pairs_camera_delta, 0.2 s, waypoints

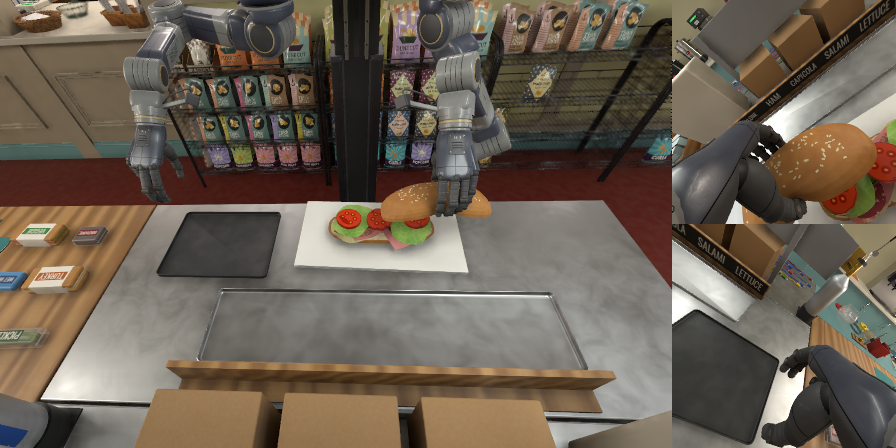R -388 -91 735, 5 67 74, -14 74 -66, 71, tips 15 4 124, 24 89 125, 7 89 125, -10 40 66, -21 39 59. L 217 -57 659, 5 67 74, 6 -74 67, 69, tips 16 -5 124, 21 -90 125, 4 -88 125, -13 -84 122, -27 -85 109. Base. Camera 617, -5 -67 -74

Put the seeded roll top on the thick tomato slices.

R: position x=+0 y=+0 z=+0 grip=+1 thumb thumb_x=+0 thumb_y=+0 thumb_z=+0 index index_x=+0 index_y=+0 index_z=+0 middle middle_x=+0 middle_y=+0 middle_z=+0 ring ring_x=+0 ring_y=+0 ring_z=-1 little little_x=+0 little_y=+0 little_z=+0 | L: position x=-50 y=-8 z=+11 rotation rx=+0.1 ry=+0.0 rz=+0.2 grip=-3 thumb thumb_x=+0 thumb_y=-3 thumb_z=+1 index index_x=+0 index_y=+1 index_z=+1 middle middle_x=+0 middle_y=+1 middle_z=+0 ring ring_x=+0 ring_y=+1 ring_z=+0 little little_x=+0 little_y=-1 little_z=+0 | base forward=+0 left=+0 turn_left=+0.0
